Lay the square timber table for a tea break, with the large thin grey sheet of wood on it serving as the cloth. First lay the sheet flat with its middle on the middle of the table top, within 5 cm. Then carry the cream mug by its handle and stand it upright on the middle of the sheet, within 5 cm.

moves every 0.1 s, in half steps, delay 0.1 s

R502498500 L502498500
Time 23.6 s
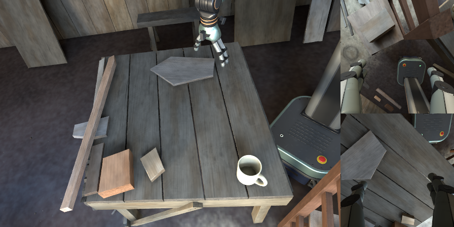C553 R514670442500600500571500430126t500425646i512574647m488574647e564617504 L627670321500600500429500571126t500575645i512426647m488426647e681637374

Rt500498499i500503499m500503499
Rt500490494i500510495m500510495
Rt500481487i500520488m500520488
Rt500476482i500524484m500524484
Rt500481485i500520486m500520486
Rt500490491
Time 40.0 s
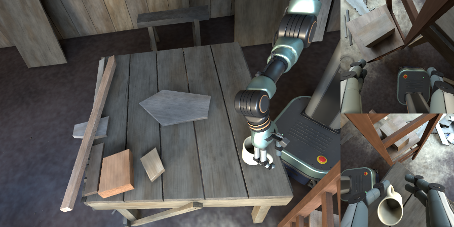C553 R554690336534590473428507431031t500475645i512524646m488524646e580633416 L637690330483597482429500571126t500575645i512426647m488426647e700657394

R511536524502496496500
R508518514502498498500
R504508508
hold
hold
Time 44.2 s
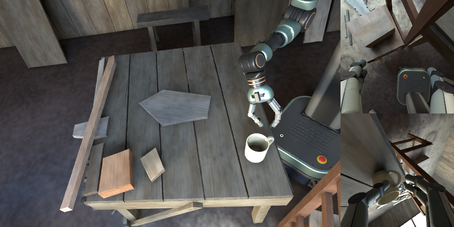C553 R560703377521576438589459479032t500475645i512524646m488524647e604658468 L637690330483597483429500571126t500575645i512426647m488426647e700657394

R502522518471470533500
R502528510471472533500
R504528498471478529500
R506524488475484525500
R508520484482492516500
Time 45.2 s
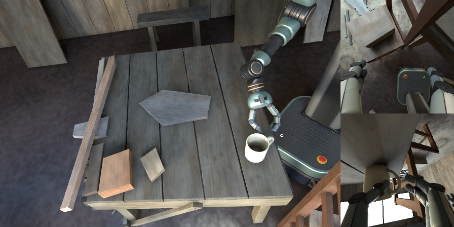C553 R561712375516558420599492514032t500475645i512524646m488524647e606658476 L637690330483597482429500571126t500575645i512426647m488426647e700657394

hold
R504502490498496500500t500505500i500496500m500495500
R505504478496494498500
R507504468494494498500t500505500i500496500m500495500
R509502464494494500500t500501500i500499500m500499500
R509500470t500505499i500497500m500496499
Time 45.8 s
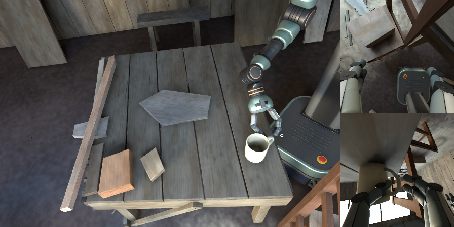C553 R562713370520556419598491518022t500480645i512521646m488520647e605658472 L637690330483597482429500571126t500575645i512426647m488426647e700657394

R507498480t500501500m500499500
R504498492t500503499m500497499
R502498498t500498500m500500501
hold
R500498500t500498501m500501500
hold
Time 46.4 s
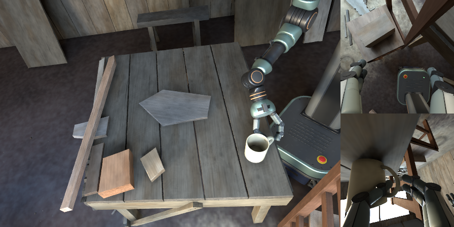C553 R563713366521555419598492519019t500482645i512518646m488518647e605658467 L637690330483597482429500571126t500575645i512426647m488426647e700657394

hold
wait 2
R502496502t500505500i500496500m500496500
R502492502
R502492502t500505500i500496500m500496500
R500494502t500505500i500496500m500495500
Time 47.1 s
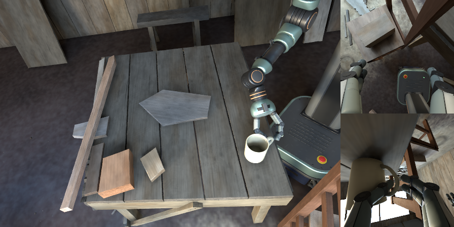C553 R563712366520555419598492519013t500485646i512515646m488515646e605658467 L637690330483597482429500571126t500575645i512426647m488426647e700657394

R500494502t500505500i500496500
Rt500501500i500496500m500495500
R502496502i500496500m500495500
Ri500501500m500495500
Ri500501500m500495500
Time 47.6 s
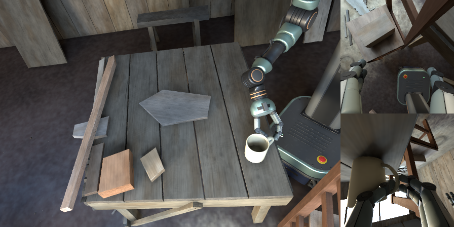C553 R563712366521555419598492519006t500487646i512511647m488509647e605658468 L637690330483597482429500571126t500575645i512426647m488426647e700657394

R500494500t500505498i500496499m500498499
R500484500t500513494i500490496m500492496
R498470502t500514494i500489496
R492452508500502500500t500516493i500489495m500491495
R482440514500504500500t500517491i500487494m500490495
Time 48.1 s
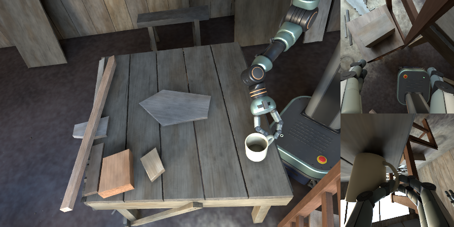C553 R563708366521555419598491519003t500488646i512511646m488506646e606658468 L637690330483597483429500571126t500575645i512426647m488426647e700657394

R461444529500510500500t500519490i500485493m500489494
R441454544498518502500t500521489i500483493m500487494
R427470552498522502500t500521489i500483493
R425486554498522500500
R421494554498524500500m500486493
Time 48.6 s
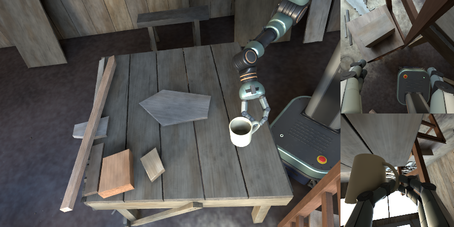C553 R548696376509555417599491505002t500489645i512511646m488506646e600657480 L637690330483597482429500571126t500575645i512426647m488426647e700657394

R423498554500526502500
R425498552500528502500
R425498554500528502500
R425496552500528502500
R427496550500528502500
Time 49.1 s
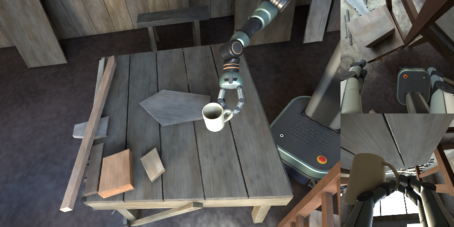C553 R527697391489555417598491481002t500489645i512511646m488506646e589652494 L637690330483597482429500571126t500575645i512426647m488426647e700657394

R425498552500528502500
R425498552500526502500
R423496554500526502500
R423496554500524502500
R425498552500522502500
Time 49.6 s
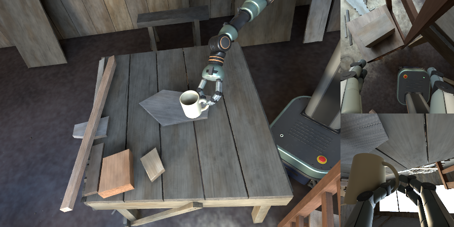C553 R505696405469555423590491457002t500489645i512511646m488506646e581646503 L636690330483597482429500571126t500575645i512426647m488426647e700657394

R423498552500522502500
R429500548500516502500
R439504542500510502500
R455512531
R473514521
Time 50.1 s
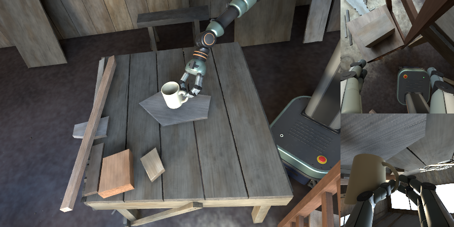C553 R486698418458555428583490445002t500489645i512511646m488506646e572641505 L636690330483597482429500571126t500575645i512426647m488426647e700657394

R488508510
hold
hold
hold
hold
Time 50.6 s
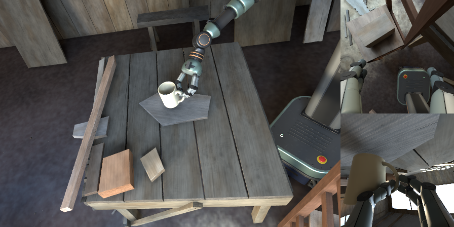C553 R483700420458555428583490445002t500489645i512511646m488506646e570641503 L636690330483597482429500571126t500575645i512426647m488426647e700657394

R502508500502500504500
R504518500502500508500
R504524500502502508500
R504526500502500508500i500482492
R502522500502500508500
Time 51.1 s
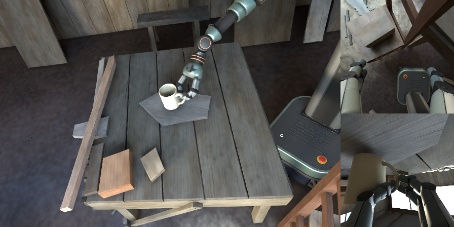C553 R483705420456555429583494444002t500489645i512511646m488506646e572643501 L636690330483597482429500571126t500575645i512426647m488426647e700657394

R502518500502500506500
R502512500
R504508502
hold
hold
